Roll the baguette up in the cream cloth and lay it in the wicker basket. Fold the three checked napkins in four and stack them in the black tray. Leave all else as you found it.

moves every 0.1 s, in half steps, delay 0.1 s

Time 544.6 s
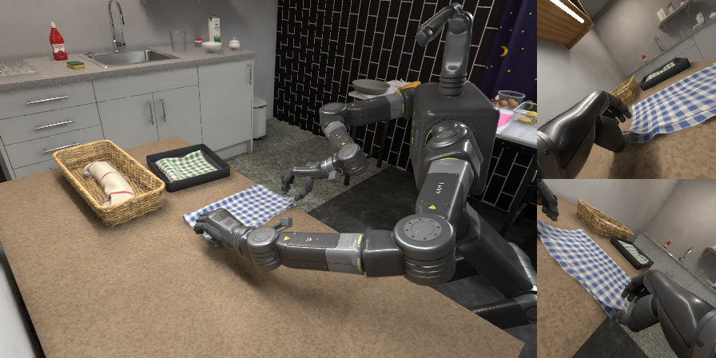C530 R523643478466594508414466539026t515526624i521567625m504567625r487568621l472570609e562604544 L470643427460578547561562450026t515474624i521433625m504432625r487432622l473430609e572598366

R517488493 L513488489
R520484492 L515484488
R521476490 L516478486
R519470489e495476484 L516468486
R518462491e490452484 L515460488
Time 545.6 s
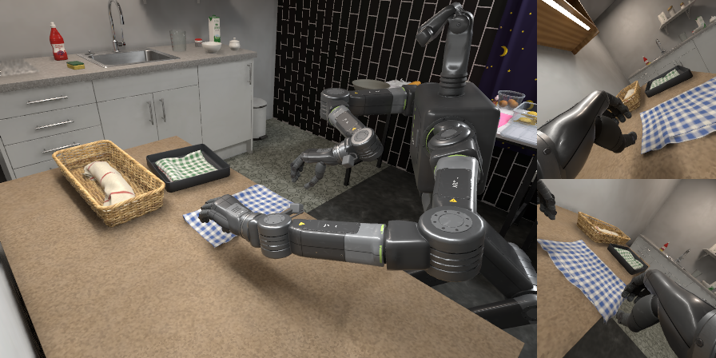C530 R529629474466594508415466539026t515526624i521567625m504567625r487568621l472570609e560590540 L475629422460578547561562450026t515474624i521433625m504432625r487432622l473430609e579591362

hold
hold
hold
R498496508500496504500t500496500i500503500m500504500r500503500l500503500 L510494512502498501500t500503500i500497500m500497500r500497500l500497500
R494494515498492508500t500491500i500509500m500509500r500509500l500509500 L519492521504496502500t500509500i500491500m500492500r500491500l500492500
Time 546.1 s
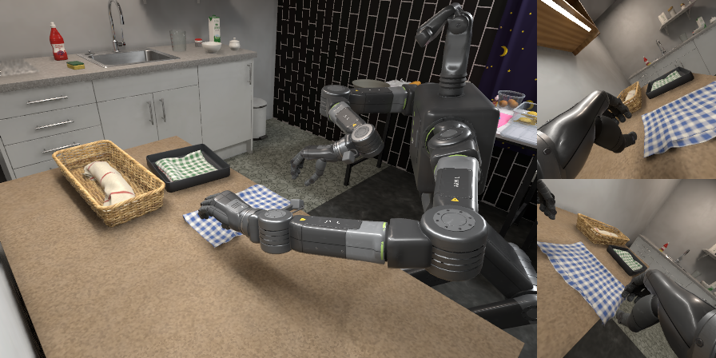C530 R529627474466594508414466539026t515526624i521567625m504567625r487568621l472570609e559587539 L475627422460578547561562450027t515474624i521432625m504432625r487432622l473430609e579590361

R488490523497488514500 L527490534506492505500m500492500l500492500
R486490527497486519500 L534488540506490505500
R486490527497486519500 L534490540507492504500
R488492523498488517500e502506539 L529490535507494504500
R488492519497488514500e503514538 L524492528507494504500
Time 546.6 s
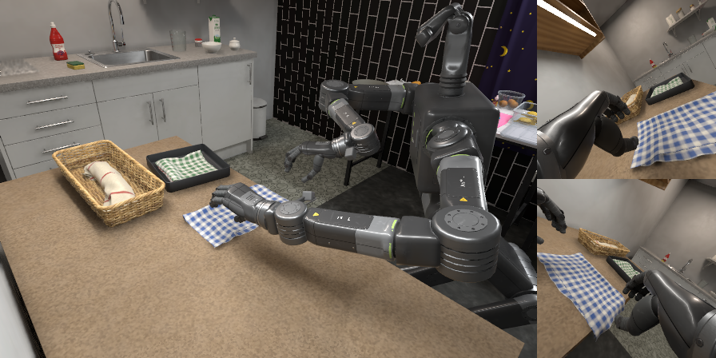C530 R525625479454589502416456531044t515518624i521576625m504576625r487577621l472579609e559585548 L481625430454574549562566458044t515483624i521424625m504424625r487424622l473421609e583589360

R491494518498490513500e504516531 L522492527505494503500
R493496514500492509500e503512524 L519494521504496502500
R496496512499494506500e503510517 L516494517503496504500
R497496510499494506500e503508515 L512496520
R497496510499496506500e503508513 L513496523504498502500
